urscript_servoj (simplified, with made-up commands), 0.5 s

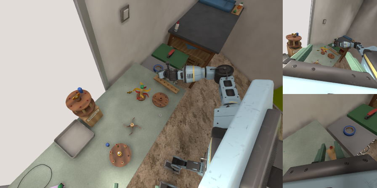R joints 60 88 -63 95 29 -46 -96, 486 -682 905, 56 -53 -64, -68 -74 1, 28. L joints 82 54 -23 130 -72 49 3, 399 118 1297, 28 -95 -12, -95 -29 10, 110. Torso joints 448. Base. Camera 424 75 1757, 13 -50 -86, -94 -34 5
right: servoj([1.0557, 1.5278, -1.0917, 1.6639, 0.5073, -0.8041, -1.6740])
right: rq_move(191)
left: servoj([1.4240, 0.9459, -0.4003, 2.2636, -1.2531, 0.8629, 0.0513])
left: rq_move(0)
set_torso([0.448])
set_base([0.000, 0.000, 0.0000])

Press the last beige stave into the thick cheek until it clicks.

right: servoj([1.0253, 1.4889, -1.1063, 1.6187, 0.4506, -0.7737, -1.6256])
